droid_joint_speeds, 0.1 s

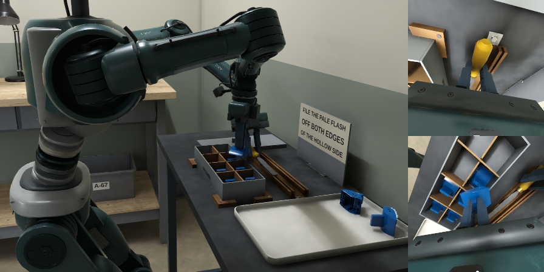R joints 105 9 -113 90 -71 70 -65, 428 14 107, -5 1 -100, 65 76 -3, 7. L joints 101 30 -129 85 -56 41 123, 519 118 33, 5 -38 -93, 100 -2 6, 18. Torso joints 387. Base. Camera 42 -955 451, 27 92 -30, 96 -28 1

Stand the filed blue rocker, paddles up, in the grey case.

[-0.04, 0.22, 0.14, 0.74, -0.49, -0.41, -0.76, 1.00, 0.00, 0.00, 0.00, 0.00, 0.00, 0.00, 0.00, 1.00, 0.000, 0.000, 0.000, 0.00]
